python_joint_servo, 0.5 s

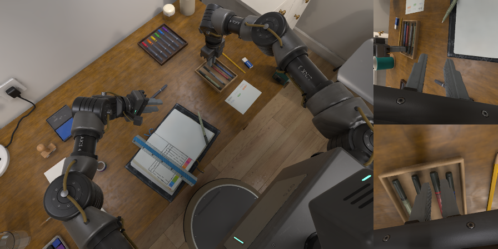R joints 88 26 -127 42 -64 27 -69, 636 -428 35, -5 0 -100, 3 -100 0, 15. L joints 86 7 -97 56 -49 42 143, 593 -63 164, -26 -73 -64, 5 65 -76, 26. Torso joints 696. Camera 261 107 929, 24 -24 -94, -70 -71 0
right.servo_j([1.536, 0.456, -2.223, 0.734, -1.115, 0.475, -1.213])
right.gripper.move(0.015)
left.servo_j([1.495, 0.118, -1.699, 0.984, -0.860, 0.738, 2.491])
left.gripper.move(0.026)
torso.move(0.696)

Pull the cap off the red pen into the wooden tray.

right.servo_j([1.499, 0.441, -2.227, 0.700, -1.086, 0.478, -1.212])
left.servo_j([1.495, 0.119, -1.698, 0.986, -0.860, 0.736, 2.491])
